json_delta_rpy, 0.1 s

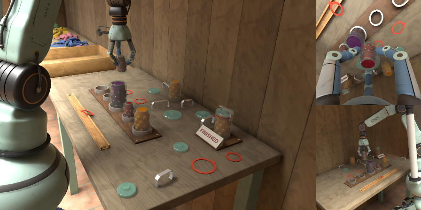R 359 279 201, 0 -1 -100, 95 33 0, 39, tips 0 -28 146, 23 14 146, -24 14 146. Base. Camera -42 -721 491, 46 79 -42, 87 -50 2

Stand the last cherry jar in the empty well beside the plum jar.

{"arm": {"position": {"x": -7.5, "y": 16.7, "z": -11.7}, "grip": 0.17}}
